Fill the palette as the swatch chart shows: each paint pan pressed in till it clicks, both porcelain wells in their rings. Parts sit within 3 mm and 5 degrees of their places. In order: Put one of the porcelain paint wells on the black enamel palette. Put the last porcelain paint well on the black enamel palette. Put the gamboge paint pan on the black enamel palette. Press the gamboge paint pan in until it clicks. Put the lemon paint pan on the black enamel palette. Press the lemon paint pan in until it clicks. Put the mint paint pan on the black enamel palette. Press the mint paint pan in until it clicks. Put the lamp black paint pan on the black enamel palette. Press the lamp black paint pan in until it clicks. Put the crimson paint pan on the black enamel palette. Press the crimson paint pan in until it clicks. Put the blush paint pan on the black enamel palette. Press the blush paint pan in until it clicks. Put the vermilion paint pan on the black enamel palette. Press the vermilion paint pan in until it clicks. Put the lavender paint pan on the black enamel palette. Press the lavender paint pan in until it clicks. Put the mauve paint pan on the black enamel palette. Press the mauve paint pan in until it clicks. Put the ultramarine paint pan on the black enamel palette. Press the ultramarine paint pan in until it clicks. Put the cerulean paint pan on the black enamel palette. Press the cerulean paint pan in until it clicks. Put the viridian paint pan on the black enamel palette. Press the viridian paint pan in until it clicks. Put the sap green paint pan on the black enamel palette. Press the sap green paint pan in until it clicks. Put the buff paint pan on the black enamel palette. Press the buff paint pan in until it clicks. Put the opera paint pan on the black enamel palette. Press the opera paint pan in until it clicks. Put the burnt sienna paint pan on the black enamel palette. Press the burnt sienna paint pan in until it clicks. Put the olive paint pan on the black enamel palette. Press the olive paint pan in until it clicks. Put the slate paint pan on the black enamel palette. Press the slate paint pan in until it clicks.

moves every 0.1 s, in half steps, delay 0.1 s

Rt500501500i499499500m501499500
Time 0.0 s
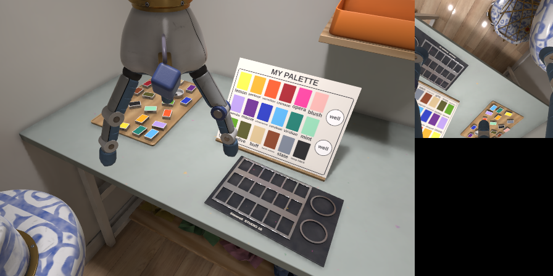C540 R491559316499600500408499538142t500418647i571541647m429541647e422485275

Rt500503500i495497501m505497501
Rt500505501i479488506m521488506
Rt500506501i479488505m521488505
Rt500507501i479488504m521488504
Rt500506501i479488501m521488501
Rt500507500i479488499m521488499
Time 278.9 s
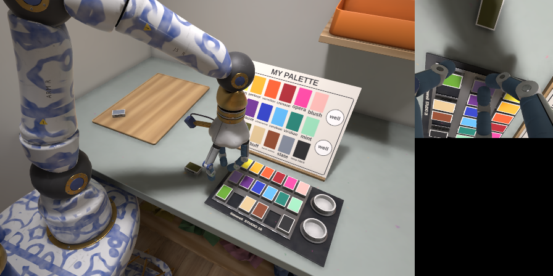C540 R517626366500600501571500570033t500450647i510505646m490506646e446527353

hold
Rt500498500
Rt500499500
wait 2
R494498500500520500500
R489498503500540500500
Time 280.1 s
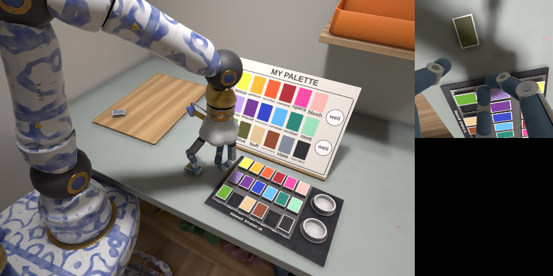C540 R511625368501600500599499516035t500446646i510505646m490506646e440526347

R467502507499570502500
R471504506501570502500
R475510505502568501500
R480514504500558500500
R487514502500546500500
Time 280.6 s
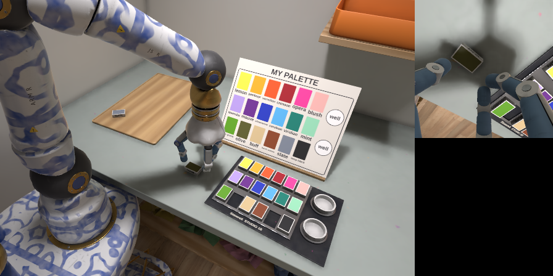C540 R504627369500600500592500461035t500446646i510505646m490506646e437526343

R493508502502524501500
R498502501502508501500
hold
hold
R499510504
R498520508
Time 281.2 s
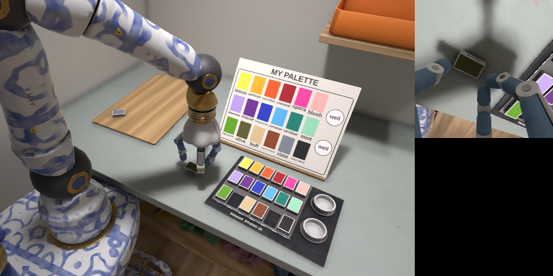C540 R502629370500600500585500447035t500446646i510505646m490506646e437526343

R498528506498500501500
R499528502
R500518500500500500500
hold
hold
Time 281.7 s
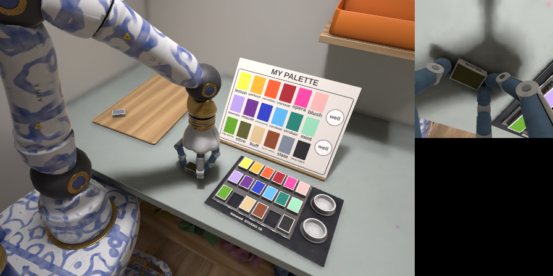C540 R502635370499600499585500447035t500446646i510505646m490506646e439526347

hold
Rt500507500
hold
Rt500506500
Rt500505500
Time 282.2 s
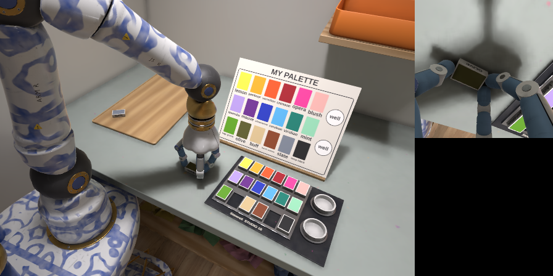C540 R502634370500600500585500447032t500451647i510506646m490506646e439526347

Rt500506500i501500501
Rt500506499
Rt500506499m499498500
Rt500506499i501498500
Ri500497499m499497500
Ri500496499
Rm500496500
hold
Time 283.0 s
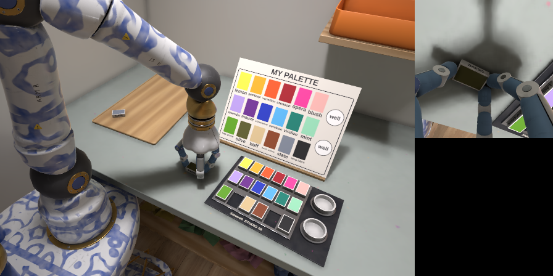C540 R502634370500600500585500447031t500454646i510507647m490507647e439526347

R500498500
R500484500
R502470501500498500500
R507466496500482500500
R514470489500462500500
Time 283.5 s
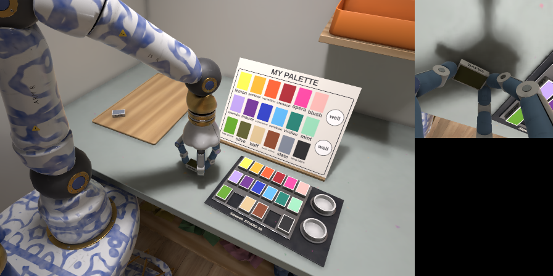C540 R502630370500600500586500449031t500454646i510507647m490507647e438526345

R525476480500448500500
R533480474500438500500
R540488470498434499500
R540496470498434499500
R543500469498434499500
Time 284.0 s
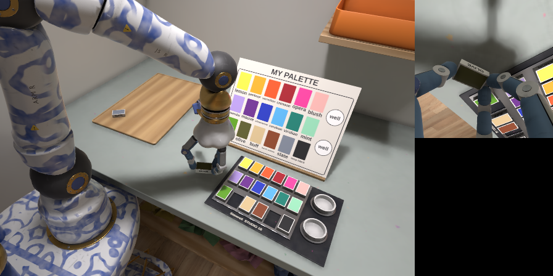C540 R511625364500600500600500504031t500454646i510507647m490507647e440526347

R543500469500432500500
R543500469498432499500
R541502468498434499500
R538506472498434499500
R533510474500434500500
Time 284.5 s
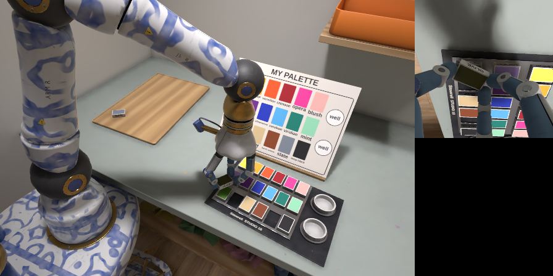C540 R521626356499600500583501555031t500454646i510507647m490507647e447527353

R527514481500444500500
R517514486499458498500
R508510494499474498500
hold
hold
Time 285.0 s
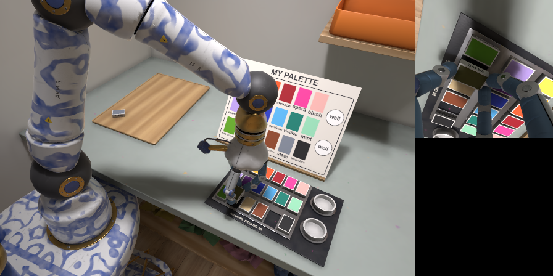C540 R526629352500600500556500583031t500454646i510507647m490507647e453529356

hold
R501506498
R501512498
R501516498
R500516500
R500512500
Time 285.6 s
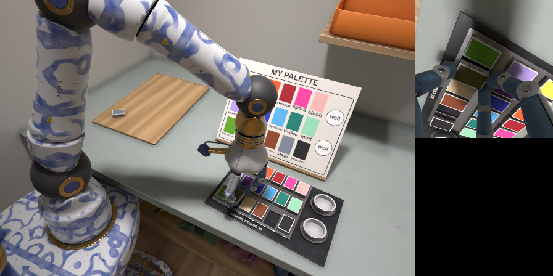C540 R526631352500600500556500583031t500454646i510507647m490507647e454530357

R500508500
hold
hold
Ri500499500m500498500
hold
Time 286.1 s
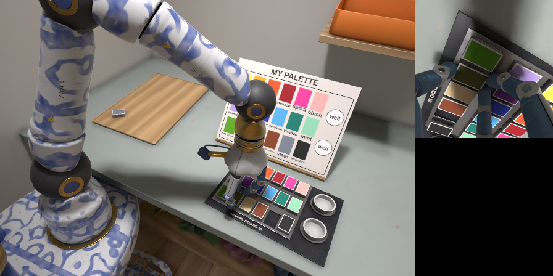C540 R526633352500600500556500583031t500454646i510506647m490507647e455530357

Ri500498499
Ri499497499
Rt500493500i503500500m498501500
hold
Rt500493500
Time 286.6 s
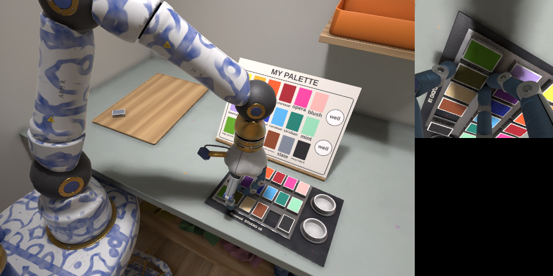C540 R526633352500600500556500583035t500450646i512507647m490507647e455530357

Ri501501500m498501500
Rt500500501i500501500
Rt500502500i499501500m498501501
Rm499500501
Rm500500501
Rm501500500
hold
Rm501500500
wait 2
Rm500500501
Rm499500500
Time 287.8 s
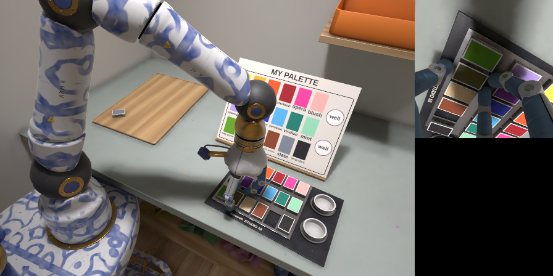C540 R526633352500600500556500583037t500449646i512508647m489508647e455530357

R498502499m498500500
Rm498501500
Rm498501500
Rm498500501
hold
Rm500499501
R501498502m500498500
R503496505
Rm500499500
Rt500499500i501500500m499501500
hold
R500496500
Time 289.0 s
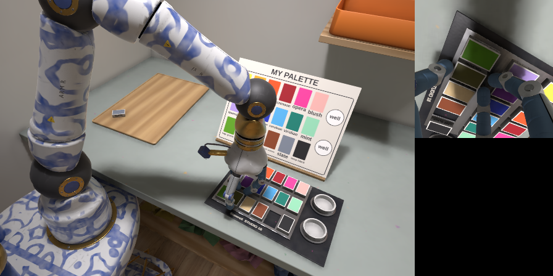C540 R526632353500600500556500583037t500449646i512508647m488507647e455530357

R500486500m499501499
R503478503
R510478516506498495500i501500500
R517484526511498493500
R517492528512498493500
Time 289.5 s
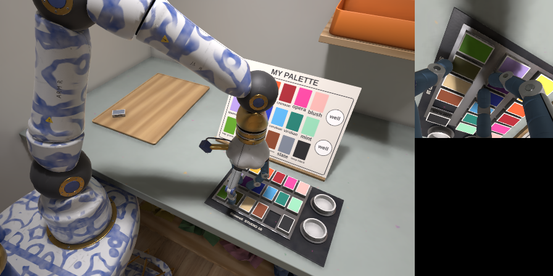C540 R528628355502600502555497583039t500448646i513508647m487508646e454529356

R514502523511500493500
R507510511507500496500
R501516502
R500520500
R499520502t500499501
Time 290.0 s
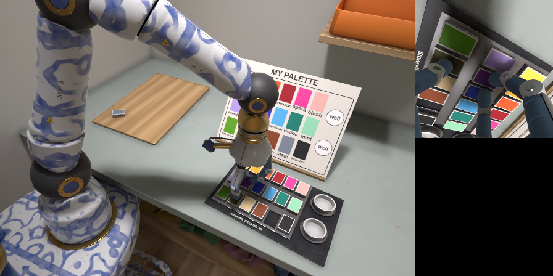C540 R530630359505600508555490583039t500448646i513508647m487508646e455529356

hold
R499516502t500496503
Rt500495503
Rt500494503
R499512502t500498501
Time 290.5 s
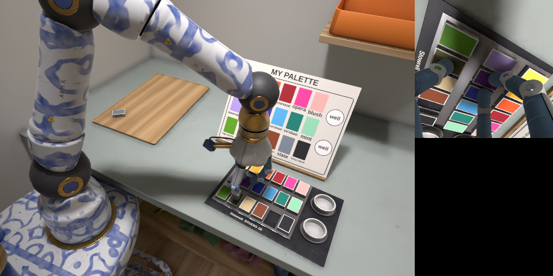C540 R530630359504600506555493583039t500449647i513508647m487508646e455530357

R500498500
R494484505506502495500
R481478515505508497500
R464480529502512499500
R445488546500516500500
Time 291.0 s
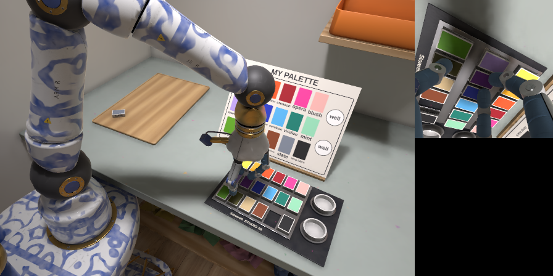C540 R527627361505600508558491581040t500447648i513508647m487508646e452529355

R428492560499520502500
R416494571499522502500
R411498574499522502500
R409500575499520504500
R408500577499520504500
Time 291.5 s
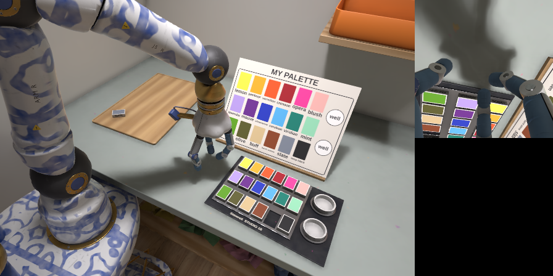C540 R505625380506600505573492568040t500447648i513508647m487508646e436526344

R408500577499520504500
R408500577501520504500
R410500578501520504500
R408500577501520504500
R408500577500520506500
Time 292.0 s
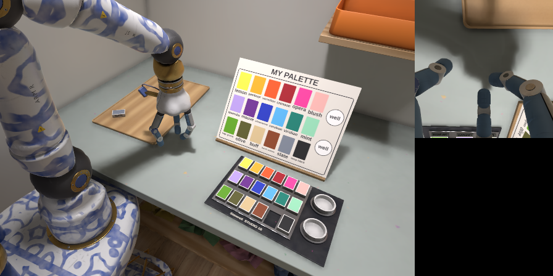C540 R483625398506600502583494555040t500447648i513508647m487508646e432526341

R408500577500520506500
R408500577500522506500
R408500577501522504500
R408500577501520504500
R409504575501520504500
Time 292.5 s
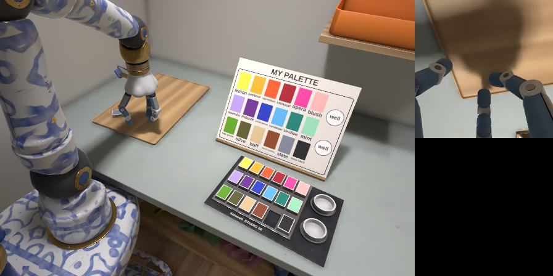C540 R459625417503600501593497538040t500447648i513508647m487508646e433526347

R419508568500520506500
R430512560500520506500
R448514543501516504500
R464514529501512502500
R483508514501506502500
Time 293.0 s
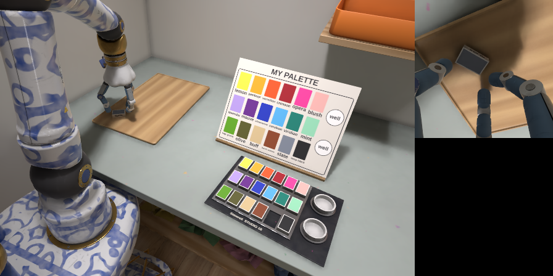C540 R441628432501600500598499521040t500447648i513508647m487508646e434527361

hold
hold
hold
hold
R503504503
R507510506500502500500
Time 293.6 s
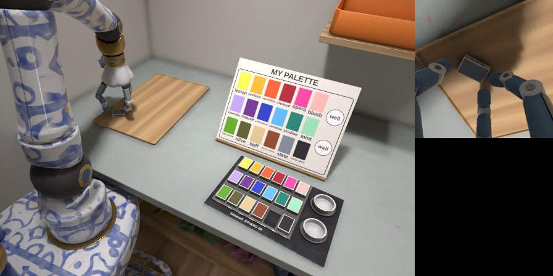C540 R440629433500600500598500520040t500447648i513508647m487508646e434527362

R505520504
R502526501
R500518500
hold
hold
